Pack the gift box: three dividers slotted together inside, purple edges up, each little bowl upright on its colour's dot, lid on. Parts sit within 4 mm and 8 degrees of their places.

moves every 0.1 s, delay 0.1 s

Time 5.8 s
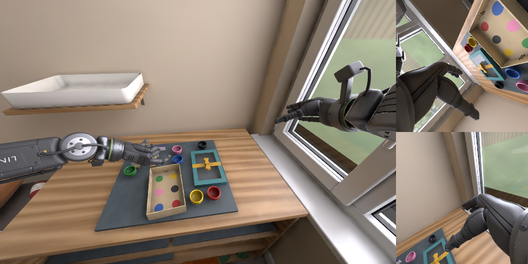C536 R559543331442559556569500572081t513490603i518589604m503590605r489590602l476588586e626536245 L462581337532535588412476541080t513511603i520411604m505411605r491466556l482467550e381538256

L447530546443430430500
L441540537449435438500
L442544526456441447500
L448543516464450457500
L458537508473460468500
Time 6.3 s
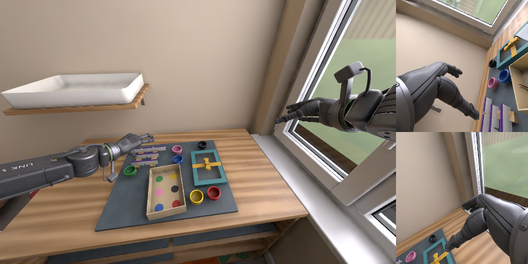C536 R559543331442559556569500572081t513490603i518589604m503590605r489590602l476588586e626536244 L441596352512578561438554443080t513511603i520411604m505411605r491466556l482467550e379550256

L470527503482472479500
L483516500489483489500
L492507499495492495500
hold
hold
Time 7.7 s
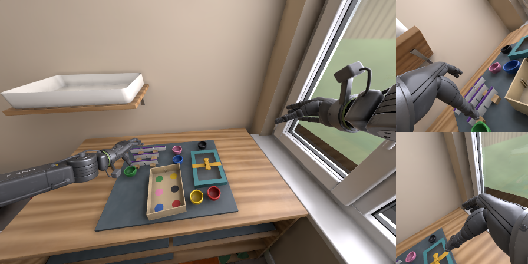C536 R559543331442559556569500572081t513490603i518589604m503590605r489590602l476588586e626536245 L431604353515587548475550417080t513511603i520411604m505411605r491466556l482467550e378554255

L499506514494495501500t500494501i500509501m500507500
L498510525489491501500t500489501i500514501m500512500
L498513535486489501500t500485501i500512500m500512500
L497515540483487502500t500487500i500511500m500512500
L497515543483485503500t500488500i500511500m500512500e542480550
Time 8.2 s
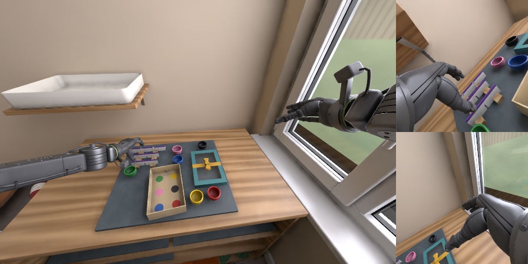C536 R559543331442559556570500572081t513490603i518589604m503590605r489590602l476588586e626536245 L431609362510592538482539410061t513498605i520425605m505423605r491466556l482467550e383549264

L496514544482484503500t500487500i500512500m500512500e545489548
L496515545482484503500t500487500i500511500m500512500e548501547
L497515545482485502500t500489500i500511500m500512500e549514545
L498516544483486502500t500491500i500506500m500505500e551523541
L500514537485488501500t500497500i500504500m500505500e549529537
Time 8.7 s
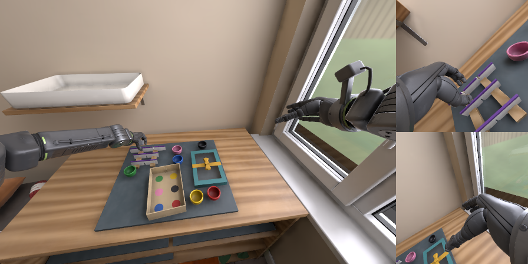C536 R559543331442559556570500572081t513490603i518589604m503590605r489590602l476588586e626536244 L428615379502599514502514401026t513480605i520442606m505441605r491466556l482467550e400545284

L500512529488490501500t500497500m500503500
L501508517492493500500t501492497i500506498m500506498r500500499l500500499
L500504508t500499500i500501500m500502500l501500500
hold
hold
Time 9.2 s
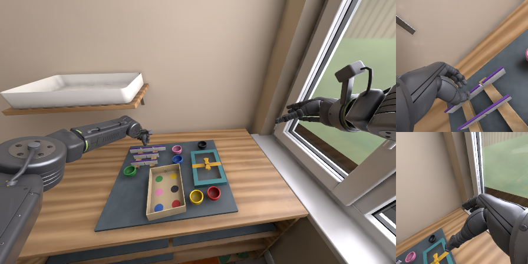C536 R559543331442559556570500572081t513490603i518589604m503590605r489590602l476588586e626536244 L428619388500600500513500401015t513474604i520447605m505446605r491466555l482467550e415554294

hold
hold
L499508499
L498516499
L498523499
L498524499
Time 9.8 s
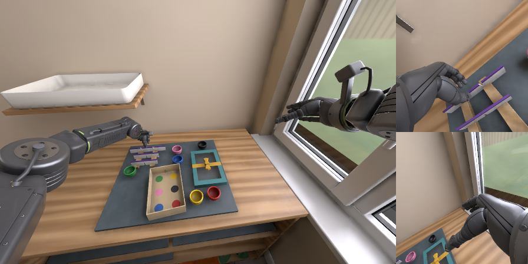C536 R559543331442559556569500572081t513490603i518589604m503590605r489590602l476588586e626536244 L427622389500600500514500401019t513477605i520445606m505445605r491466555l483467550e416556295

L499518499
hold
L500504499
hold
hold
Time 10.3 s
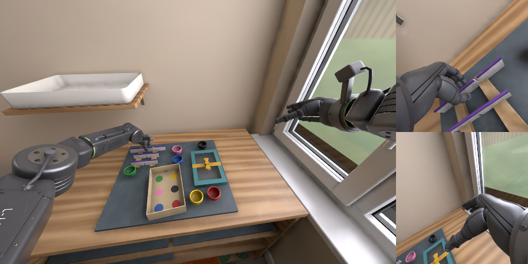C536 R559543331442559556569500572081t513490603i518589604m503590605r489590602l476588586e626536244 L427628389500600500514500401019t513477605i520445606m505445605r491466555l483467550e417561295

hold
hold
Lt500495500i500506500m500505500
hold
Lt500495500i500506500m500506500
Lt500495500i500506500m500506500
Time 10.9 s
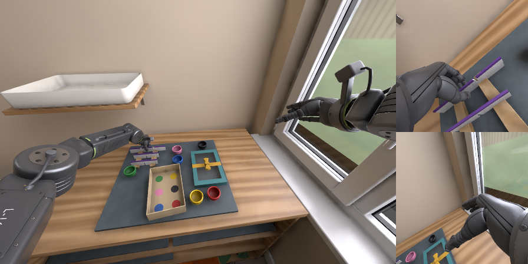C536 R559543331442559556569500572081t513490603i518589604m503590605r489590602l476588586e626536244 L427629389500600500514500401011t513473605i520450606m505449606r491466555l483467550e418561295

Lt500495500i500506500m500506500
Lt500495500i500506500m500506500
Lt500495500m500505500
Lt500497499m500501499
Lt500493497i499505498m499503498r500500499l500500499
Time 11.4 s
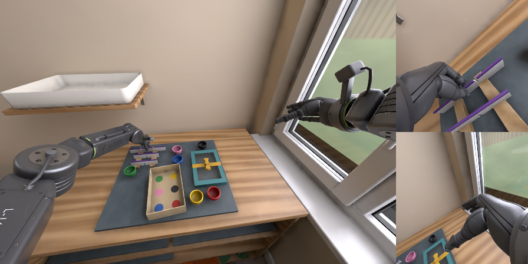C536 R559543331442559556569500572081t513490603i518589604m503590605r489590602l476588586e626536244 L427629389500600500514500401000t513469605i520456606m506456606r491466555l483467550e417561295

Lt501488495i498507497m499505496r500500497l500500498
Lt501487495
Li498507497m500506497l501500498
Lr500500498l501500498
Lr500500498
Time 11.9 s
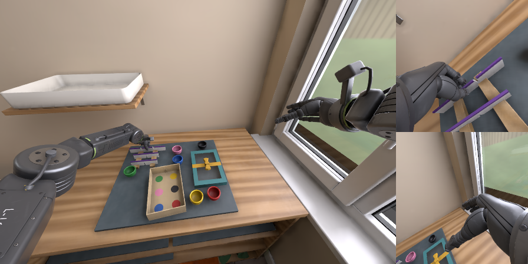C536 R559543331442559556569500572081t513490603i518589604m503590605r489590602l476588586e626536244 L427629389500600500514500401000t513467604i520456606m505456605r491466552l483467548e418561295

Lr500500498l500500498
hold
Lr500500498l500500498
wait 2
Lr500499498l500499499
L500495498
L500487498
L500479499
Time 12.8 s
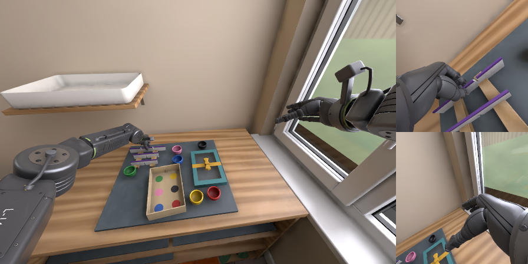C536 R559543331442559556569500572081t513490603i518589604m503590605r489590602l476588586e626536244 L427628389500600500514500401000t513467604i520456606m506456605r492466548l482466544e417561295

L499473499
L501472492e491479496
L504475481e483470490
L507478469e474468484
L508480462e469474480
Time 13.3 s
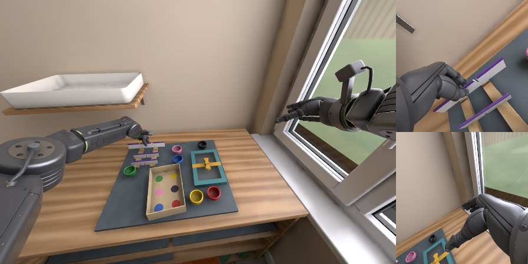C536 R559543331442559556569500572081t513490603i518589604m503590605r489590602l476588586e626536244 L428619387500600500514500401000t513467604i520457606m506456605r492466548l482466544e414553293

L510481463500501500500
L514482468
L515485476500506500500
L514490484500513500500
L511494489500520500500
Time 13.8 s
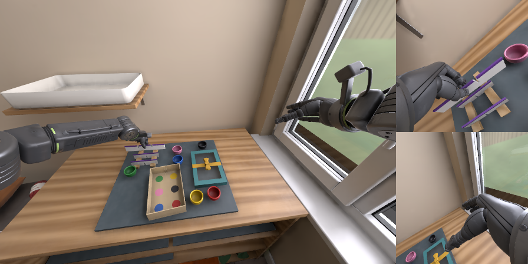C536 R559543331442559556569500572081t513490603i518589604m503590605r489590602l476588586e626536244 L433612375500600501512501401000t513467604i520457606m506456605r492466548l482466544e404544286

L510495490500523499500
L510496488500524499500
L512497486501524499500
L514498482501524499500
L517498478501525499500t502488496r500499499l500499499e488504490
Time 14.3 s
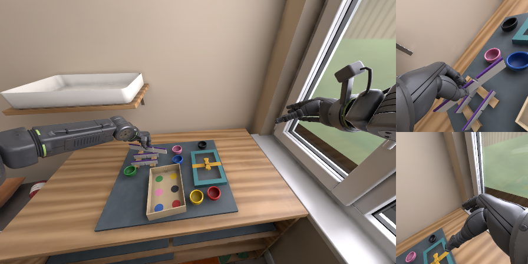C536 R559543331442559556569500572081t513490603i518589604m503590605r489590602l476588586e626536244 L437610370500600501482501402000t513467604i520457606m506456605r492466548l482466544e399545283

L518499474501525499500
L520499471501524499500
L520499469500524499500
L521499468500524499500
L521500467500525499500
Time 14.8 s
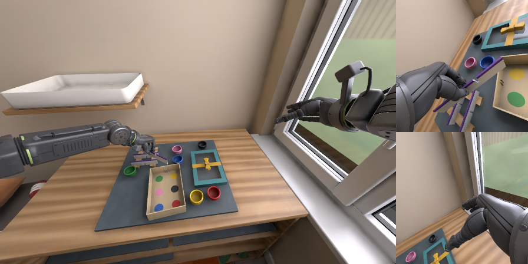C536 R559543331442559556569500572081t513490603i518589604m503590605r489590602l476588586e626536244 L445610360501600502450503414000t513467604i520457606m506456605r492465547l482465543e394547278

L521500467500524499500
L521500466500524499500e494507495
L521500465500524499500
L522499465500525499500
L522500465500525499500
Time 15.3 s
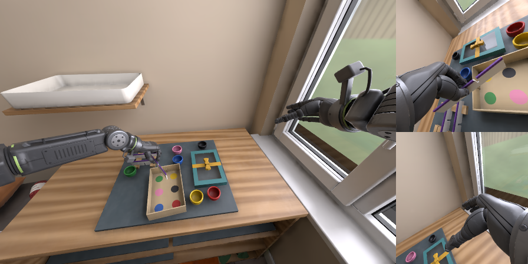C536 R559543331442559556569500572081t513490603i518589604m503590605r489590602l476588586e626536244 L454610347503600502424503436000t513467604i520457606m506456605r492465547l482465543e390550275

L521500465500524500500
L521500466501524500500
L520499468501522499500
L517499473500519499500e501502501
L512501480500514499500e502501502
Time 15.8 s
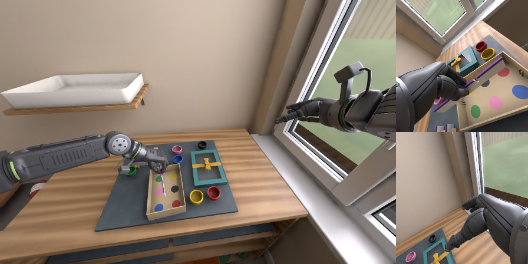C536 R559543331442559556569500572081t513490603i518589604m503590605r489590602l476588586e626536245 L463610334504600502406504465000t513467604i520457606m506456605r492465547l482465543e389554274

L506503488e502501502
L503504494e501504502
L501504497
L500504499
hold
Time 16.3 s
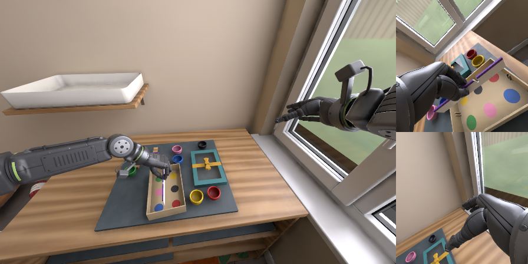C536 R559543331442559556569500572081t513490603i518589604m503590605r489590602l476588586e626536245 L466611329505600502403505477000t513467604i520457606m506456605r492465547l482465543e389554274

hold
hold
hold
Lt502487495r500499500
hold
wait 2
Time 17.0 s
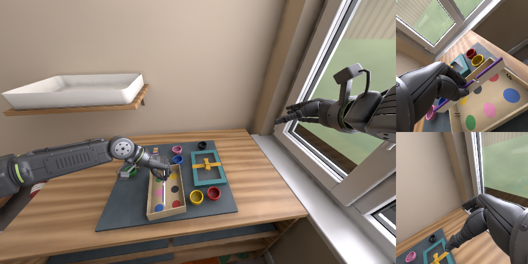C536 R561542330442559557570500571081t513490603i518589604m503590605r489590602l476588586e627535242 L468611328505600501403505478000t513467604i520457606m506456605r492464547l482465543e390554274

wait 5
L500502499498499501500
L500504499496498501500
L501506499494498502500
L501507499494498501500
L500510499494498501500
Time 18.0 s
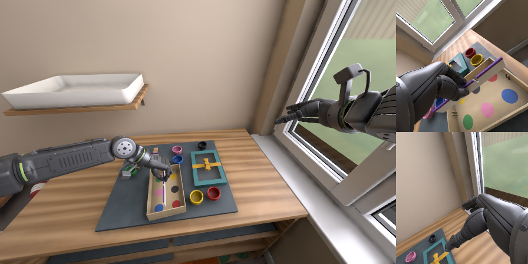C536 R561542330442559557570500571081t513490603i518589604m503590605r489590602l476588586e627535242 L468612328503600497403503476000t513467604i520457606m506456605r492464547l482465543e391554275

L500512499496499500500
L499512500
L499510500499500500500
L499507502
L499504503501500500500
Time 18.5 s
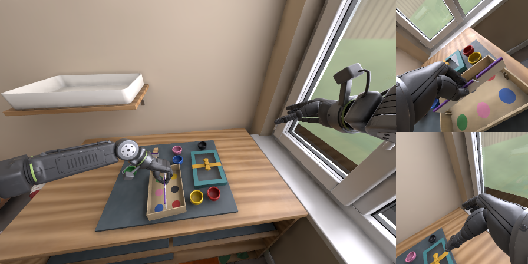C536 R561542330442559557570500571081t513490603i518589604m503590605r489590602l476588586e627535242 L468617328503600492403501475000t513467604i520457606m506456605r492464547l482465543e393556277

L499503502503500501500
L500503499505500501500
L500504497506500501500
L500504497506500501500
L500503497505500501500
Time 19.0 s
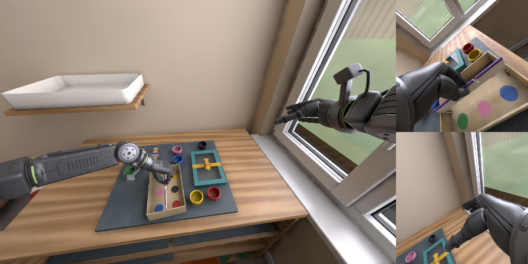C536 R561542330442559557570500571081t513490603i518589604m503590605r489590602l476588586e627535242 L468619329502600497403501475000t513467604i520457606m506456605r492464547l482465543e393557277

L500502498504500501500
L500501498
hold
hold
hold
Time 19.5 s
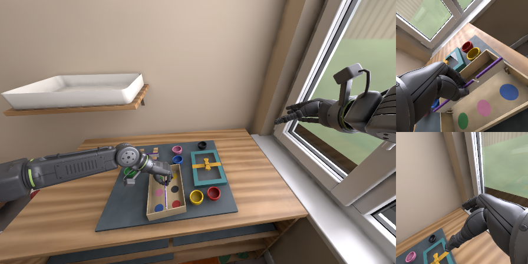C536 R561542330442559557570500571081t513490603i518589604m503590605r489590602l476588586e627535242 L468620329501600501403501475000t513467604i520457606m506456605r492464547l482465543e392557276

L500500499
L500502498500501500500
L500505498
L500507499e501502503
L500506499e502501502
L500504499e502500502
L500502499
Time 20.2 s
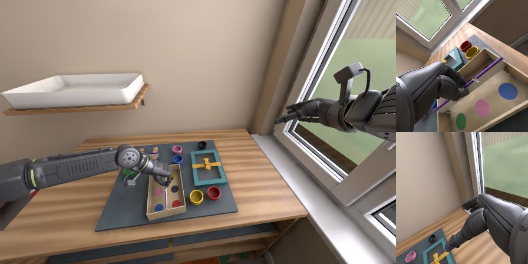C536 R559544331442559556569500572081t513490603i518589604m503590605r489590602l476588586e626537245 L467623329501600501403501474000t513467604i520457606m506456605r492464547l482465543e391558277

hold
hold
hold
L500503499
L500507499
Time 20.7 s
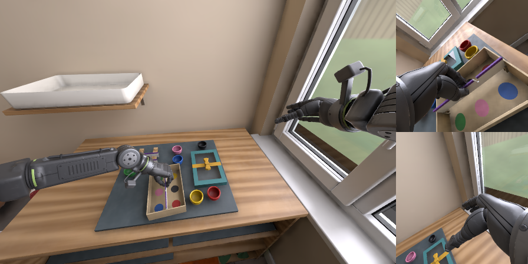C536 R559543331442559556569500572081t513490603i518589604m503590605r489590602l476588586e626536245 L467623329501600501403501474000t513467604i520457606m506456605r492464547l482465543e391558277

L500510499
L499511499
L499510499
L499509499
L500506499
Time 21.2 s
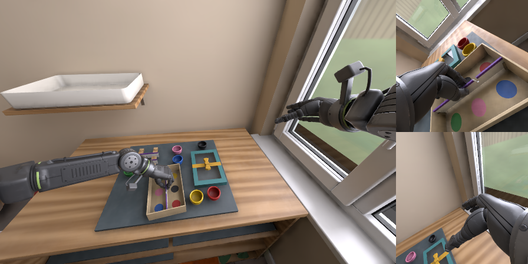C536 R559543331442559556569500572081t513490603i518589604m503590605r489590602l476588586e626536245 L467627329501600501403501475000t513467604i520456606m506456605r492464547l482465543e392560277

hold
L500501499
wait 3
Lt502490497i499505498m499504498
Lt501497499i500502499m500502499
Lt500501500i500499500m500499500
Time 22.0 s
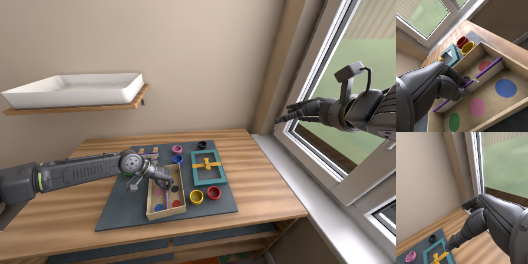C536 R559543331442559556569500572081t513490603i518589604m503590605r489590602l476588586e626536245 L467629329501600501403501474000t513467604i520456606m506456605r492464547l482465543e392561277

Lt500501500
Lt500502500i500498500m500498500
Lt500502500i500497500m500497500
Lt500506500i500493500m500493500r500501501l500500501
Lt500507500i499490500m500491500l501502502
